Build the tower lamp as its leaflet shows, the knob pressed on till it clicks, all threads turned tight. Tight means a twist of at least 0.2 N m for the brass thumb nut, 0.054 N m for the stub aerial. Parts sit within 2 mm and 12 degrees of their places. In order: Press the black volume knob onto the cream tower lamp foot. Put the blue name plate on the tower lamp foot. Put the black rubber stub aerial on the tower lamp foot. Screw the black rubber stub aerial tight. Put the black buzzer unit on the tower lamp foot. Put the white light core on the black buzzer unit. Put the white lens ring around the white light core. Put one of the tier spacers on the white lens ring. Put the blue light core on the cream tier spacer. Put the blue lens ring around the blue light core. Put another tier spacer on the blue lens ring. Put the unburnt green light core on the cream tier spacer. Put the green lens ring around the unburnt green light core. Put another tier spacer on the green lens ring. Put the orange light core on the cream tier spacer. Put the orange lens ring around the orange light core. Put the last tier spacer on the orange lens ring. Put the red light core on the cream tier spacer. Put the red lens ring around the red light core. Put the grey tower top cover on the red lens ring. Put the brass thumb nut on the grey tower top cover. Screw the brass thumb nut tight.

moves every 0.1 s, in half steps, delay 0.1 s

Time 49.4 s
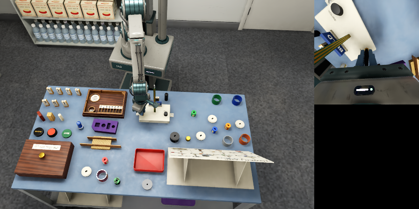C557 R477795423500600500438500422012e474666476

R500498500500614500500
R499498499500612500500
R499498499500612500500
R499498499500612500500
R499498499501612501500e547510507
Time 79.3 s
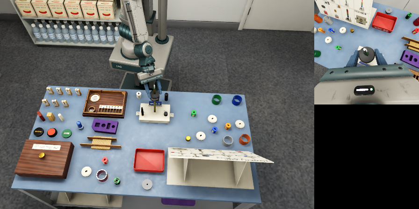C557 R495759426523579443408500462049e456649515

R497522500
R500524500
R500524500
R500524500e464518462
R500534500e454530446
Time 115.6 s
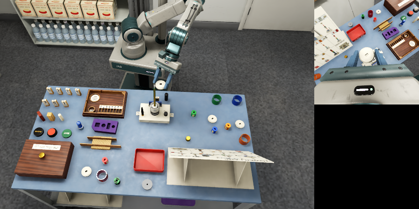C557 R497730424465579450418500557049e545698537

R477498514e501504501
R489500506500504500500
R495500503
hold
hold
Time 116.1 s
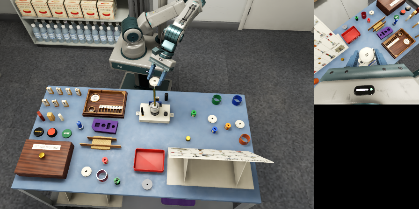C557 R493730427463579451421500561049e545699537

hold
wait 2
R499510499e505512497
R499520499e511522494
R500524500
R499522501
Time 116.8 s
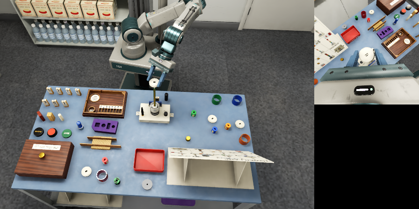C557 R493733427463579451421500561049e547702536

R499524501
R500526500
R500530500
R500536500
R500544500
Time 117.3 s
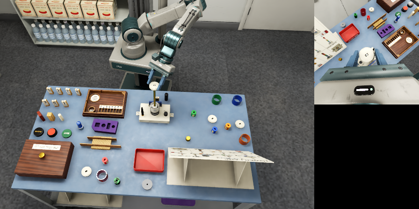C557 R493741427463579451421500561049e547704537

R499552501e510522501
R500570500e511524499
R500586500501500501500e506510500
R500594500e494486497
R500596500e495488493
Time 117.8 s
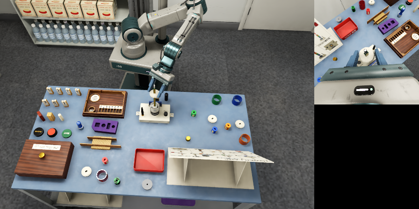C557 R493759427462579452421499561049e549706537

R499590501
R499582501
R499566501
R500550500
R500534500
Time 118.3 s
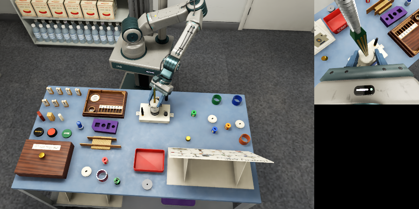C557 R493779427462579452421500561049e550709533

R500522500
R499512501
R499506501
hold
hold
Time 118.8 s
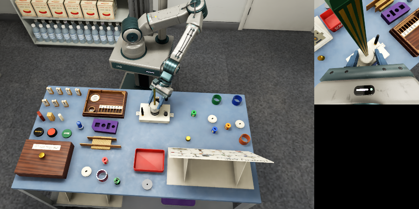C557 R493782427463579451421500561049e550709532

R500502500500500500512
hold
hold
hold
Re496490499
Re485462492
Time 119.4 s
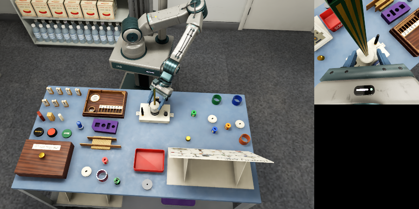C557 R493782427463579451421500561061e550709532

Re474438487
Re469432483
Re468440482
Re469446483
Re469454483
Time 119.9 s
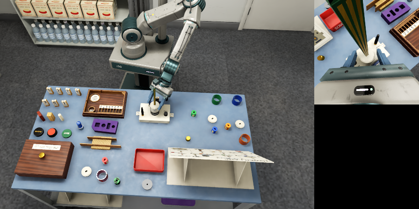C557 R493782427463579451421500561061e542694528

Re474460484
Re475464486
R500496500e480470490
R501484501e485480505
R508466509e492488530
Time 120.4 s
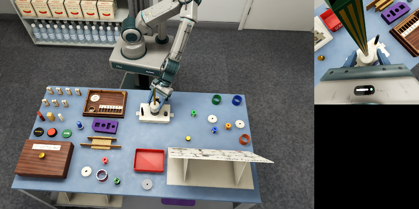C557 R493781427463579451421500561061e537685525

R518446524e495492560
R523444531e492490566
R514466520e486482536
Re479476503
Re477472487
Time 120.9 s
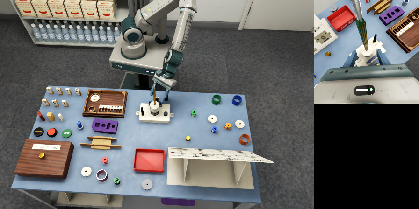C557 R496771432463579451421500561061e533681535

R506500500500498500487e478476491
R526492504500494500500e483482507
R546490503500486500500e488488516
R566502489500476500500
R579518471500468500500
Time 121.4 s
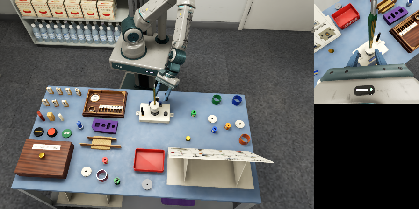C557 R505771431467579448415500553048e529677536

R587528460500464500500
R594530458500462500500
R597530458500460500500
R598530459500458500500
R598530459501458499500
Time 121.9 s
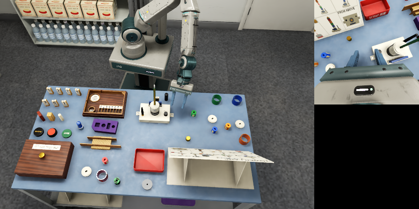C557 R529778420486579440403499522048e531678525

R598530459501460499500
R597530458501460499500
R597530461499458499500
R597530461499458499500
R593528462501462499500
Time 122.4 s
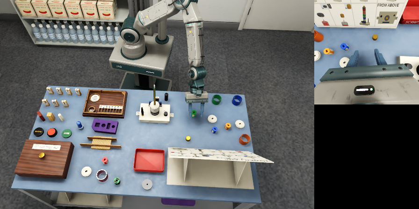C557 R553786410508579439401499487048e530681509

R572522468501470499500
R547514478501478499500
R537512485500482500500
R537512485500484500500e515524489
R540514482500482500500e518528489
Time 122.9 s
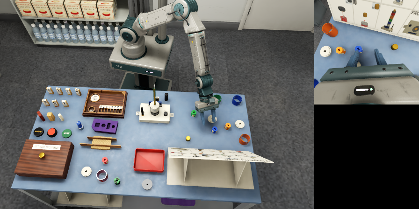C557 R567790404519579442405499468048e530686499

R544512481499480499500e515530484
R542512483500482497500e510524482
R529510488501488499500e506518487
R517502493500492500500e501508490
hold
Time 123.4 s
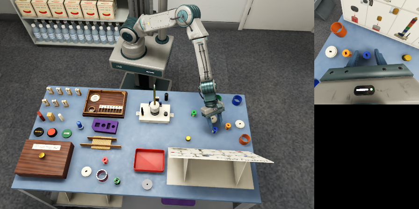C557 R576793400527579445410500456048e533692496

hold
hold
hold
R500512500e504506498
R499524499e510516495
R499538499e514524494
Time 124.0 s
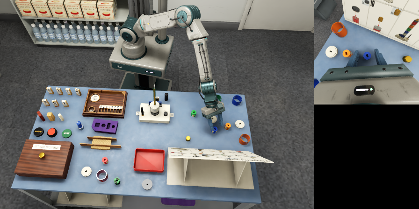C557 R576794400527579445411500455048e534693495

R499542499e514528494
R500536500e512524495
R500524500e508516497
R500510500e509512502
R499506501e507510507
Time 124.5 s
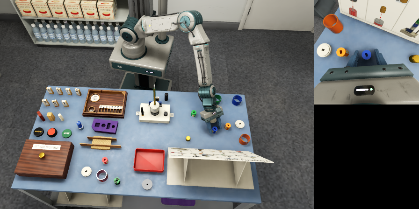C557 R576803400527579445411500455048e537699494

hold
hold
hold
R500500500500502500460
R500500500500502500460
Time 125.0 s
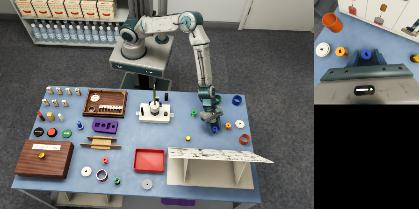C557 R576803400527579445411500455045e538699495

R500500500500500500470
hold
hold
hold
R500488500
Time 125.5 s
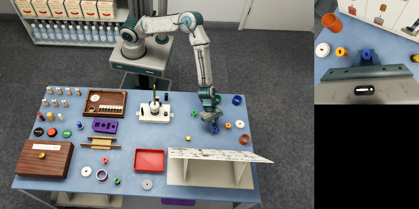C557 R576803400527579445410500456027e538699495

R497474500e504492520
R490450505500496500500e505482534
R476434508500494500500e501472544
R455424514500488500500e494462546
R437428519500482500500e488458546
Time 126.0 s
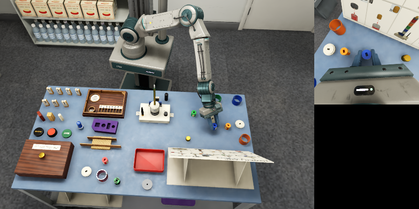C557 R571790402530579446413500451027e538694504

R428428524500478500500e474446533
R426430525500478500500e457434518
R425430524500478500500e444428509
R425432524500478500500
R425432527501478501500
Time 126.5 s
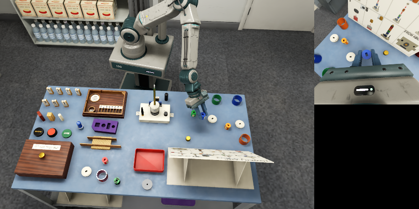C557 R553772408540578452424500435027e527678509

R425430527503478500500
R424430526503478500500
R423430523500478500500
R425430524500478500500e416444510
R424430526501478501500
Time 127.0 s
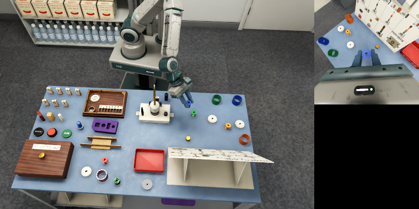C557 R534754415549578461438500422027e508662512

R422430524501478501500
R424432526500476500500
R424434526500476500500
R418438526501476501500
R418444526501478501500
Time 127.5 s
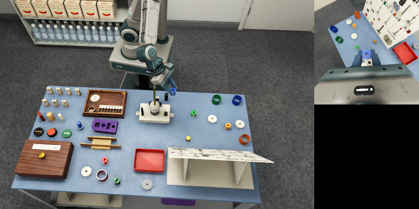C557 R514737422555579472455500411027e486652517

R422452524500478500500
R432464522500482500500
R443478519500486503500
R460490512500490503500
R475496507500494500500
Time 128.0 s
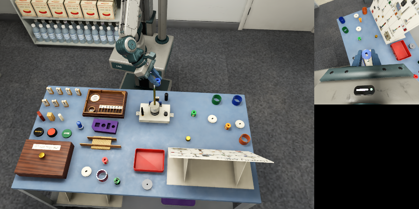C557 R497729427558579480468500405027e471649520

R486500504500496500500
R492500503
hold
R500500500
hold
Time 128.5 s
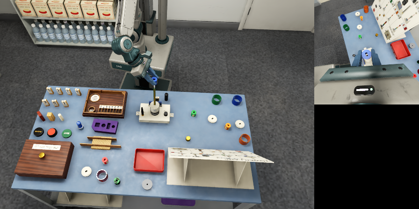C557 R495729428558579481470500405027e470649519

hold
hold
R500510500
R500518500
R500522500
R500522500
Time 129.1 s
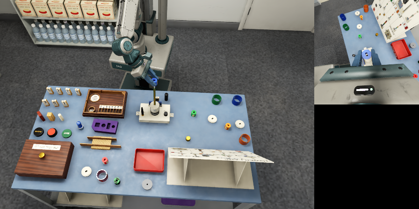C557 R496732428559579481470500405027e473649518

R500526500
R500532500
R500536500
R500542500
R500558500
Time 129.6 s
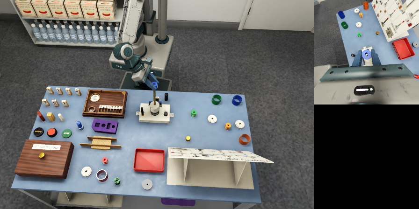C557 R496741428559579481470500405027e481651513

R500574500
R500588500
R500596500
R500596500
R499590501
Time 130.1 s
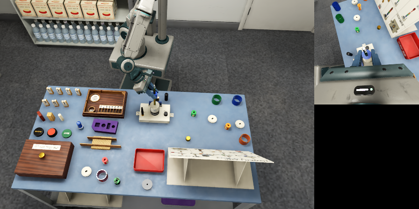C557 R496763428559579481470500405027e494660497

R499572501e525536445
R497556500e517530457
R497536500e513522471
R500524500e509514481
R500512500
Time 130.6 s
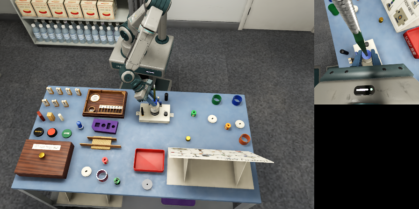C557 R496777428559579481470500405027e499667487

R500506500
hold
hold
R500502500500500500513
hold
hold
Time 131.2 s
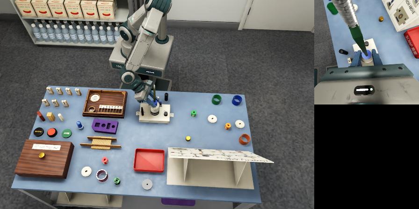C557 R496777428559579481470500405040e499668486

hold
R499492501
R499478501
R492458503
R478436507
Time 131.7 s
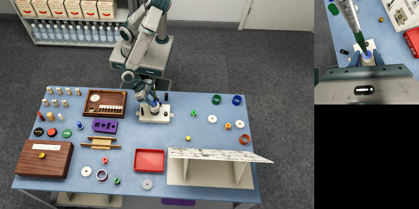C557 R495773428559579481470500405040e497665490

R471426509500500500531
R475428507
R503434500e465468552
R540434488e476474554
R571432480e487482553
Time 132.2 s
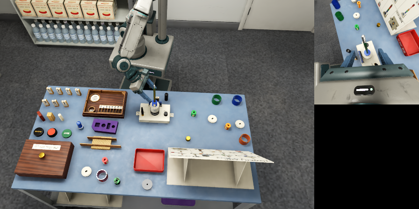C557 R494755428559579481470500405071e489656503

R585430477e496488547
R589432478e501492538
R597438482e510496531
R604452486e520502523
R610466491
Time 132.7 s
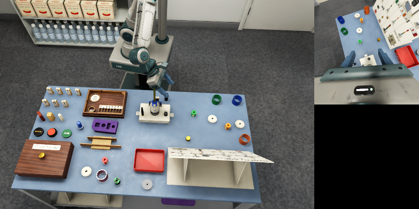C557 R518739423558579481470500405071e490654513

R612484501
R614502508
R611522516
R605538521
R598550526
